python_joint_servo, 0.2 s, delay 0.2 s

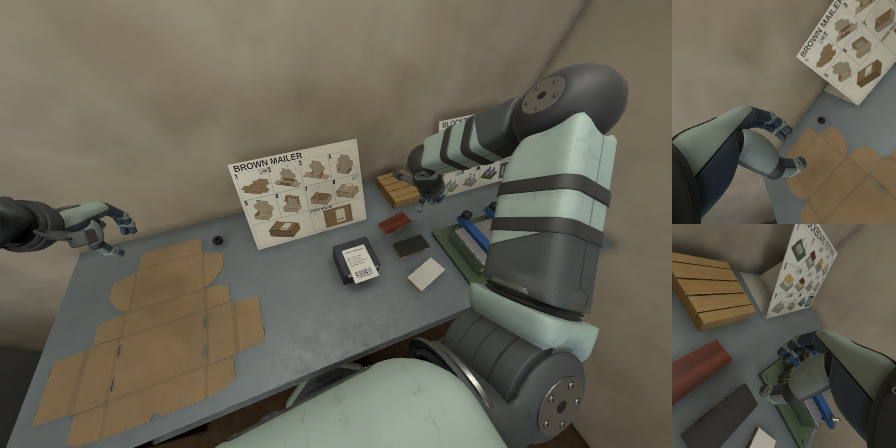R joints 138 33 1 106 51 4 37, 453 -481 164, 0 1 -100, 25 -97 -1, 45, tips 13 11 104, 20 68 105, 5 69 105, -8 33 55. L joints 161 47 36 118 50 -10 -34, 485 242 349, 0 0 -100, -99 17 0, 36, tips 12 -15 104, 20 -63 105, 6 -63 105, -8 -34 55. Torso joints 820. Base. Head -23 53. Camera 124 -34 695, 56 -23 -80, -39 -92 0
right.servo_j([2.417, 0.572, 0.025, 1.852, 0.882, 0.073, 0.641])
right.gripper.move(0.045)
right.move_thumb(0.013, 0.011, 0.104)
right.move_index(0.020, 0.068, 0.105)
right.move_middle(0.005, 0.069, 0.105)
right.move_ring(-0.008, 0.033, 0.055)
left.servo_j([2.808, 0.823, 0.626, 2.061, 0.876, -0.177, -0.600])
left.gripper.move(0.036)
left.move_thumb(0.012, -0.015, 0.104)
left.move_index(0.020, -0.063, 0.105)
left.move_middle(0.006, -0.063, 0.105)
left.move_ring(-0.008, -0.034, 0.055)
torso.move(0.820)
base.move(0.000, 0.000, 0.000)
head.move(-0.399, 0.919)

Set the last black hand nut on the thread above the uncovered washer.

right.servo_j([2.420, 0.580, 0.017, 1.850, 0.876, 0.077, 0.633])
right.move_thumb(0.013, 0.010, 0.104)
right.move_ring(-0.008, 0.034, 0.055)
left.servo_j([2.810, 0.814, 0.632, 2.068, 0.878, -0.176, -0.586])
left.gripper.move(0.035)
left.move_middle(0.006, -0.064, 0.105)
base.move(0.007, 0.104, 0.105)
